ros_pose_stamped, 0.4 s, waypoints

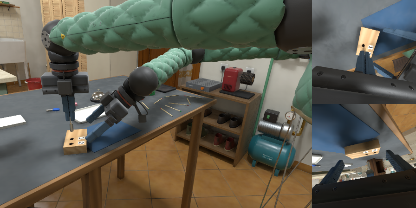R 945 266 57, 70 24 -67, -34 94 -2, 110. L 994 290 100, -2 -3 -100, -94 -33 3, 1. Camera 729 824 349, 5 -94 -34, -100 -7 7
right_pose: {position: {x: 0.9455, y: 0.2656, z: 0.0572}, orientation: {x: -0.163, y: 0.900, z: 0.063, w: 0.399}}
right_gripper: {position: 0.1100}
left_pose: {position: {x: 0.9935, y: 0.2904, z: 0.1005}, orientation: {x: 0.817, y: -0.577, z: 0.000, w: 0.017}}
left_gripper: {position: 0.0009}

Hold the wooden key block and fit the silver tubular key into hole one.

right_pose: {position: {x: 0.9489, y: 0.2662, z: 0.0519}, orientation: {x: -0.163, y: 0.900, z: 0.063, w: 0.399}}
left_pose: {position: {x: 0.9949, y: 0.2901, z: 0.0944}, orientation: {x: 0.816, y: -0.577, z: 0.000, w: 0.017}}
left_gripper: {position: 0.0005}
